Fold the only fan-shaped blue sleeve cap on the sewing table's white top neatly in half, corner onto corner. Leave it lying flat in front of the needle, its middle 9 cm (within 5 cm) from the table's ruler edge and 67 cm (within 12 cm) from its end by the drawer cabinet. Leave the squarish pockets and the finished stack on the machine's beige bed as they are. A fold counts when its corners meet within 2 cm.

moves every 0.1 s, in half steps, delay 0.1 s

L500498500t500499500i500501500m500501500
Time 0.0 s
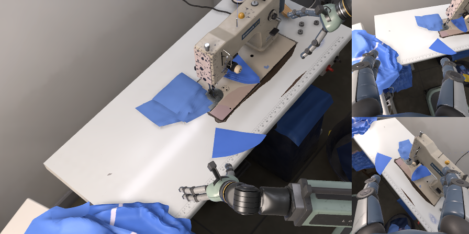C553 R558820561422562506486473595126t500425646i512574647m488574647e619790538 L479832439459567561584503554126t500575645i512426647m488426647e529797402

L498500507t500488500i500512500m500512500
R500498500 L495502518i500512500m500512500
L497508534495500497500t500489500i500511500m500511500
L504512545493502496500t500492499i500511499m500511499
L514518556488502493500t500494500i500511500m500511500
L521522567488502493500t500494500i500511500m500511500
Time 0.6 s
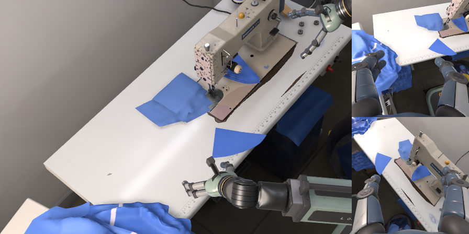C553 R558820561422562506486473595126t500425646i512574647m488574647e619790538 L479833444460569560585503553104t500561646i512440647m488440647e528797406

L526528576485502492500t500494500i500512500m500512500
L529532581485502492500t500493500i500512500m500512500
L536534583483502490500t500492500i500512500m500512500
L542538582483502490500t500492500i500512500m500512500
L544538581483504490500t500491500i500505500m500505500
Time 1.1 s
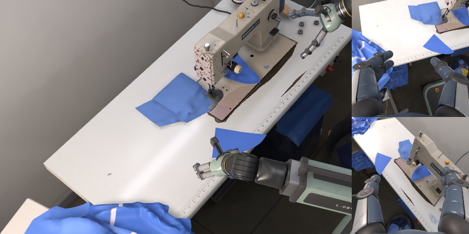C553 R558820561422562506486473595126t500425646i512574647m488574647e619790537 L485840460465578553586503552077t500552646i512458647m488458647e530799422

L540540580483504490500t500491500i500505500m500505500
L536542581482504488500t500491500i500503500m500503500
L531542581482504488500t500490500
L529542581480504489500t500491499i500508499m500508499
L529544579480502489500t500495500i500501500m500501500
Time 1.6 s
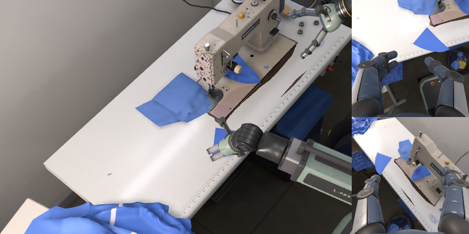C553 R558820561422562506486473595126t500425646i512574647m488574647e619790538 L493850477473587542587503549056t500539646i512466647m488466647e532802441

L529548579480502489500t500490498i500508499m500508499
L528550577480502489500t500501500i500498500m500498500
L526552576480504489500t500502500
L525554574482504488500
L524558570482504488500
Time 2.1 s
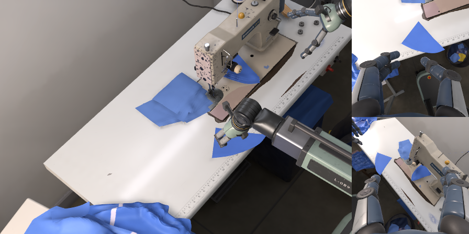C553 R558820561422562506486473595126t500425646i512574647m488574647e619790538 L500861494481594529588503547046t500532645i512470646m488470646e531806462

L526560568482504488500
L522560562482502488500
L520560557482502488500
L516556548483502490500
L513554540485504492500
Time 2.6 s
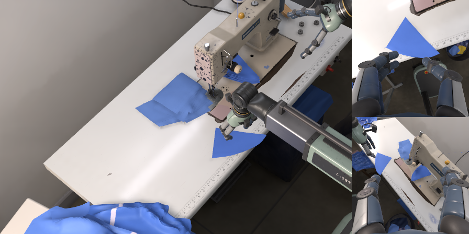C553 R558820561422562506486473595126t500425646i512574647m488574647e619790538 L505874509491598515590502544049t500534645i512468646m488468646e528815482

L511548532485502492500
L510544526485502492500
L506536521487502491500
L504530515488502493500
L503518512492502494500
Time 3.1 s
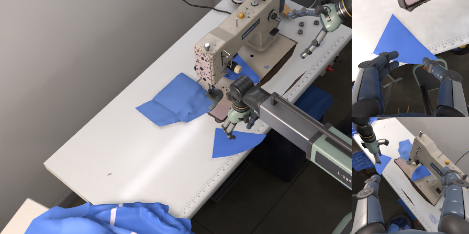C553 R558820561422562506486473595126t500425646i512574647m488574647e619790538 L508885516497600504591501543050t500534645i512468646m488468646e526823495

hold
L501502502
hold
hold
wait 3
L499498498
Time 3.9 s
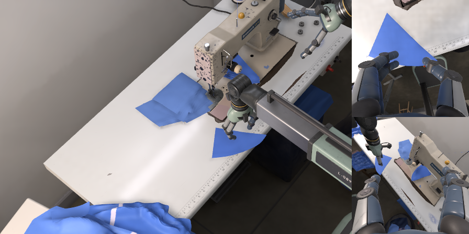C553 R558820561422562506486473595126t500425646i512574647m488574647e619790538 L508888517500600500591500542050t500534645i512468646m488468646e524825498

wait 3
L491506496t500495500i500504500m500504500
L482516495
L475526493t500499500i500500501m500500501
L475532493t500492498i500506499m500506499
L481532493t500499500i500501500m500501500
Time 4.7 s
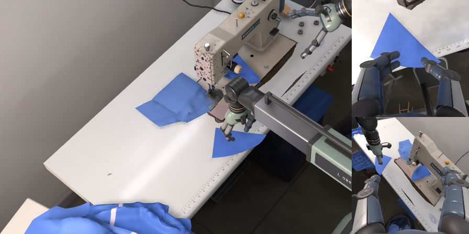C553 R558820561422562506486473595126t500425646i512574647m488574647e619790538 L505890516500600500591500542043t500530645i512470646m488470646e522827498

L488530495500502500500t500491499i500507499m500507499
L493524498t500502501i500499500m500499500
L496518499
Li500498501m500498501
L500504500
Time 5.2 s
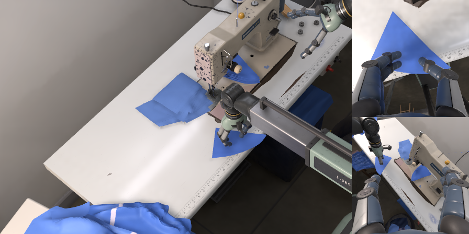C553 R558820561422562506486473595126t500425646i512574647m488574647e619790538 L503897516500600500591500541037t500527645i512473646m488473646e520833497

hold
hold
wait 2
L499502498
L499504498
L500508500
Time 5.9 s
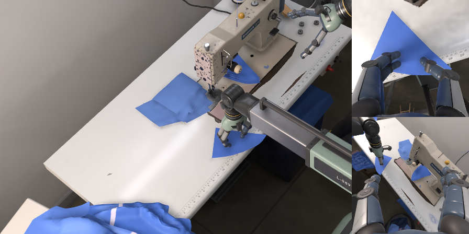C553 R558820561422562506486473595126t500425646i512574647m488574647e619790538 L503898515500600500591500541040t500529645i512472647m488472647e520834497

L500508500
L500510500
hold
L502508499i500499500m500499500
L502506501
hold
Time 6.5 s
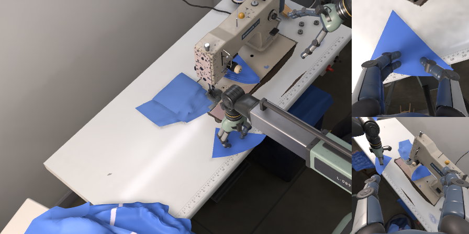C553 R559820561422562506486473595126t500425646i512574647m488574647e619790538 L502898515499600500591501541039t500529645i512473646m488473646e520834497

L500506500499500498500
hold
hold
L500506500500500500500i500499501m500499501
L502506499499500502500
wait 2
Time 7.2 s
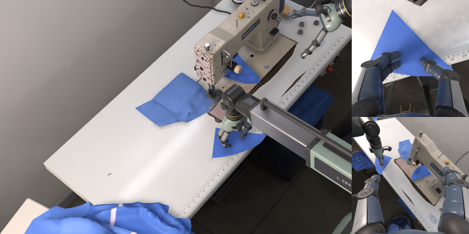C553 R559820561422562506486473595126t500425646i512574647m488574647e619790538 L502899515498600500591502541040t500529645i512472646m488472646e520834498

L500506500
Lt500501501
hold
Lt500502501
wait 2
Lt500498500i500502500m500502500
Lt500494499i500504499m500504499
L500508500t500491498i500507499m500507499
Lt500491498i500507499m500507499
